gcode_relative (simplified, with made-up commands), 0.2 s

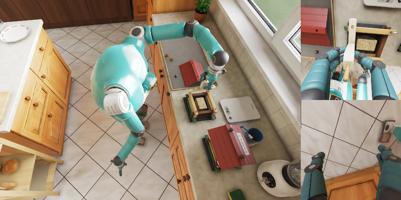R 3 -436 414, 0 0 -100, 0 100 0, 126, tips 0 -75 146, 12 74 147, -12 74 147. L 484 12 1079, -3 5 -100, 34 -94 -5, 12, tips 0 14 145, 12 -15 146, -12 -15 146. Base. Camera 267 -594 1866, -9 49 -86, 98 18 0

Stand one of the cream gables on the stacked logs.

T2 G91 G1 X1.7 Y-17.9 Z-1.4 A0.0 B0.0 C-1.4 S0.2
